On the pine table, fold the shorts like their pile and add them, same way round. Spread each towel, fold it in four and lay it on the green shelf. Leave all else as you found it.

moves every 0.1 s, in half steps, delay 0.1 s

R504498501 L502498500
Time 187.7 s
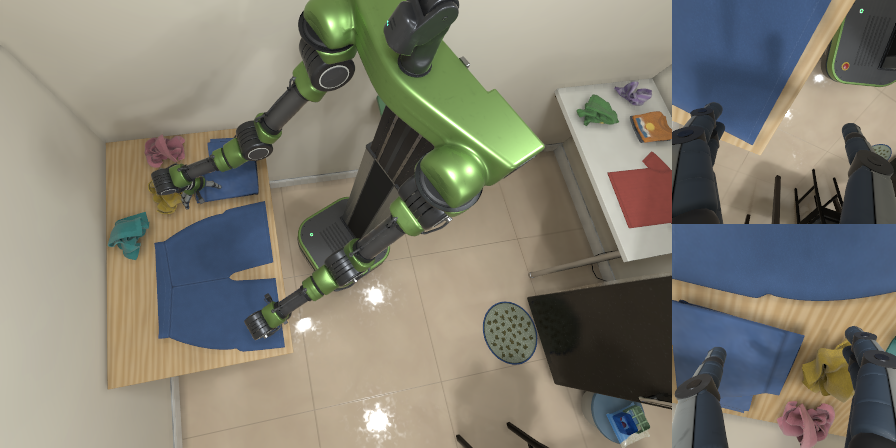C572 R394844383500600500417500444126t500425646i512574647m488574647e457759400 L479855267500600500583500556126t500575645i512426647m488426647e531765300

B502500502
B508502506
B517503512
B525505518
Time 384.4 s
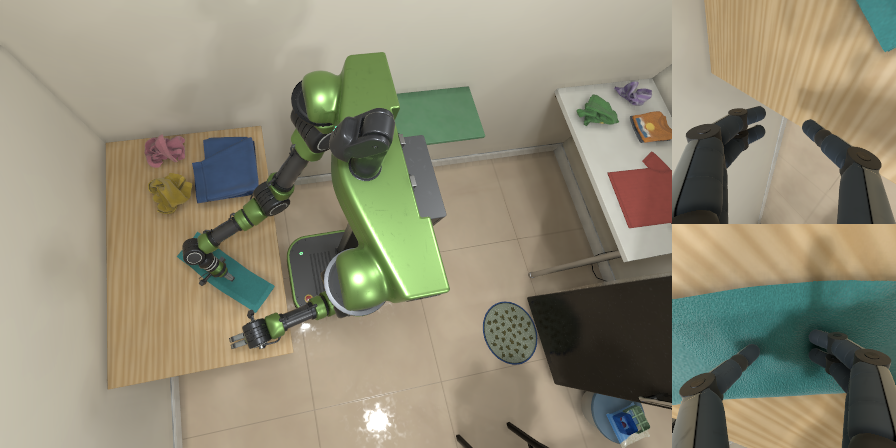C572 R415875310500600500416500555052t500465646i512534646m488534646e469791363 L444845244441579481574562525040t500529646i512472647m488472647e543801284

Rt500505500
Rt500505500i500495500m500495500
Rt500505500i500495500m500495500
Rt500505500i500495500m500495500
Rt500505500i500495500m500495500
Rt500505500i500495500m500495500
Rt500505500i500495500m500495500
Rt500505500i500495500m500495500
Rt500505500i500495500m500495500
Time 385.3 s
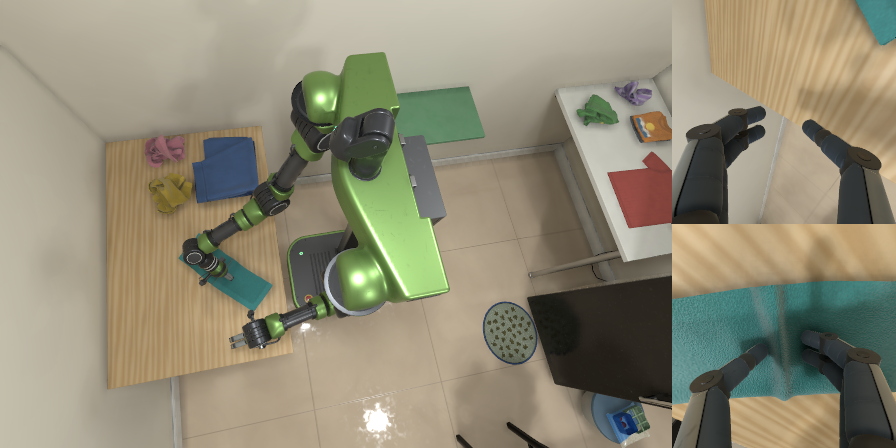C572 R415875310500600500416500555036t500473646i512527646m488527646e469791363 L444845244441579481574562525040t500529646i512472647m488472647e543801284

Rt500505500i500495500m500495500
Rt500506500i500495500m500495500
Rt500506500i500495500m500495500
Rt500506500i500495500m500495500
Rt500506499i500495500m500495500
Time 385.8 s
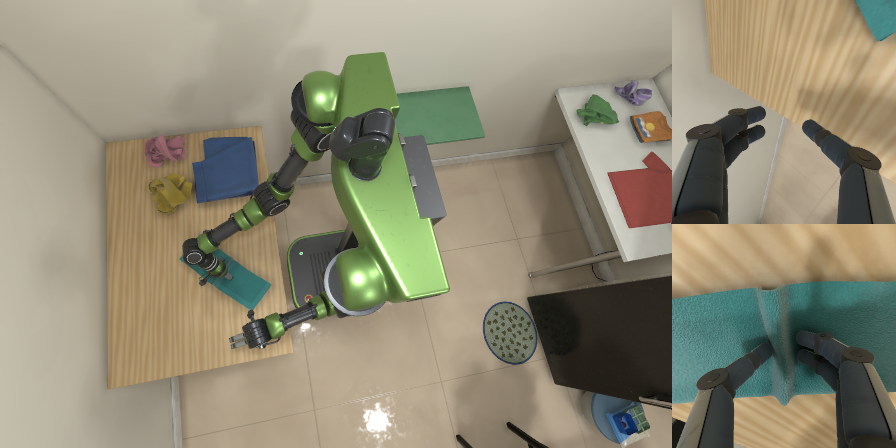C572 R415875310500600500416500555024t500480646i512521647m488521647e469791363 L444845244441579481574562525040t500529646i512472647m488472647e543801284

Rt500507499i500495500m500495500
Ri500494500m500495500
Rt500505500i500494500m500495500
Rt500505500i500494500m500494500
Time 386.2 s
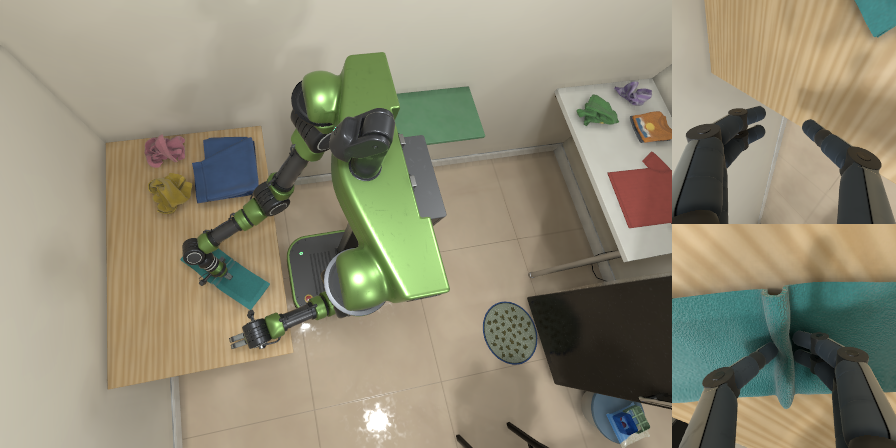C572 R415875310500600500416500555015t500485646i512518647m488517647e469791363 L444845244441579481574562525040t500529646i512472647m488472647e543801284

Rt500505500i500494500m500494500
Rt500501499i500493499m500493499
Ri500492499m500492499
Rt500501499i500492499m500497499
Ri500497499m500497499
Rt500514494i500489495m500489495
Rt500525487i500481490m500480491
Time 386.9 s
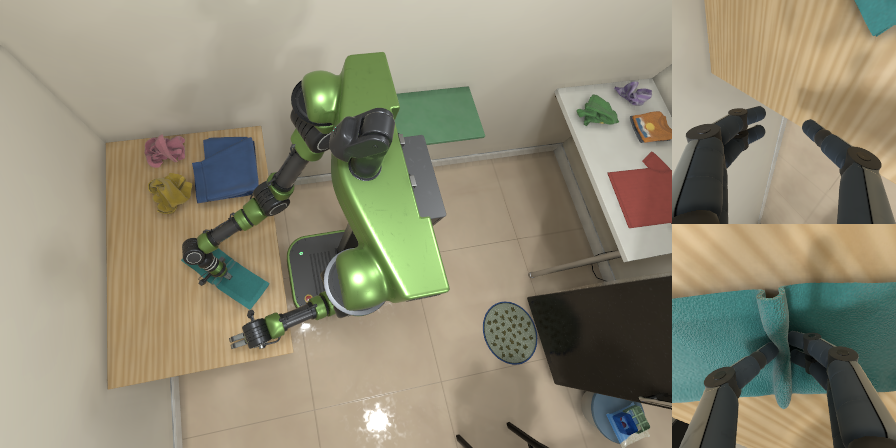C572 R414875310500600500416500555009t500486646i512512648m488513647e469791363 L444845244441579481574562525040t500529646i512472647m488472647e543801284

Rt500532480i500474486m500474486
Rm500475487
Rt500530482i500476488
Rt500529482
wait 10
R503504504
hold
hold
hold
hold
hold
hold
hold
hold
hold
R502488502
R503470504
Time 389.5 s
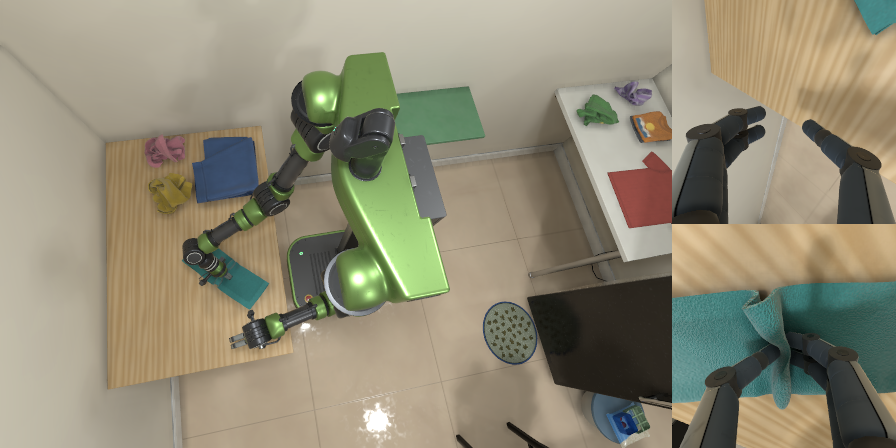C572 R415875310500600500416500555004t500489644i512509646m488510646e469791363 L444845244441579481574562525040t500529646i512472647m488472647e543801284

R501452504503496506500
R499442504506492511500m500477488
R493436505510488519500
R487432509512486520500
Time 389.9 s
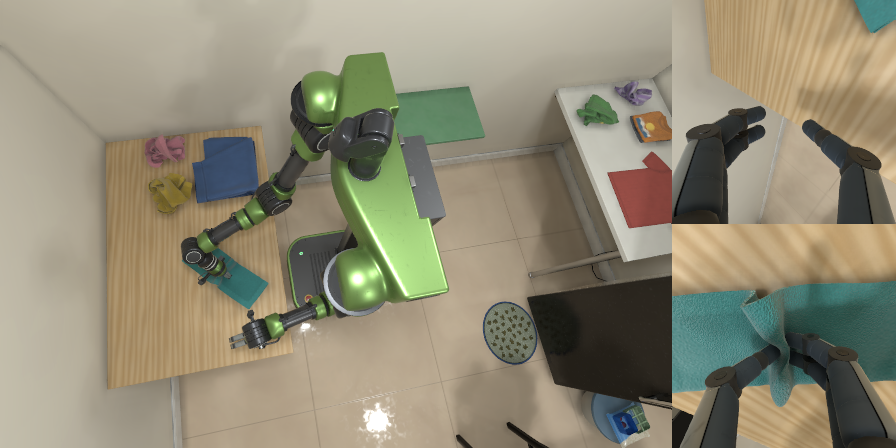C572 R414871310499600500416499554003t500489644i512509646m488509646e472793364 L444845244441579481574562525040t500529646i512472647m488472647e543801284

R482430512512484522500
R478428512512484522500
R476430513513480526500
R476430513512476528500
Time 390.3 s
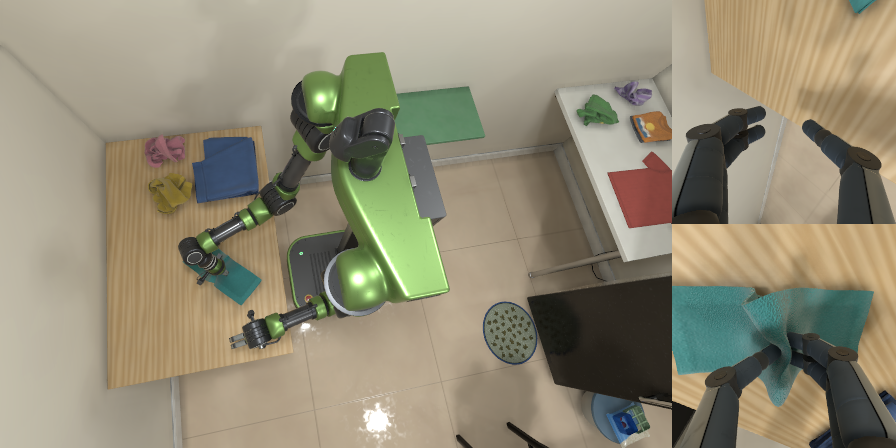C572 R411859312486599506412484546003t500489644i512509646m488509646e475794364 L444845244441579481574562525040t500529646i512472647m488472647e543801284

R476430513510472531500t500528483
R476430513510472533500
R474432511510472533500
R474436511510472533500
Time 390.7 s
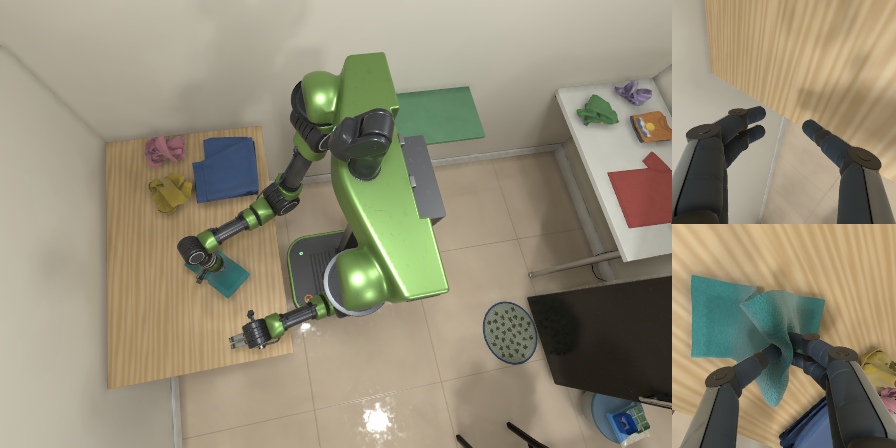C572 R407848313469595509411468532002t500490643i512509646m488509646e478795365 L444845244441579481574562525040t500529646i512472647m488472647e543801284

R472440512508474531500
R472442512508474529500
R474446511507476527500
R476452511507478525500
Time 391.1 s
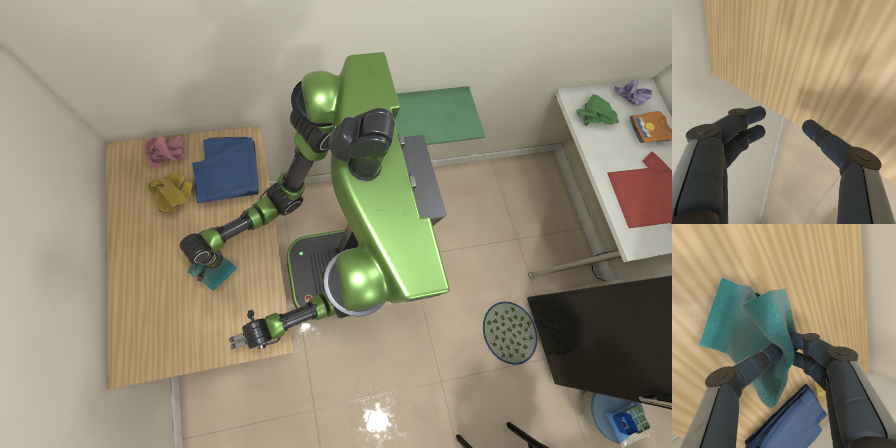C572 R402838315452587507414451517002t500490643i512510646m488509646e481796366 L444845244441579481574562525040t500529646i512472647m488472647e543801284

R483468509505484517500
R491482506
hold
hold
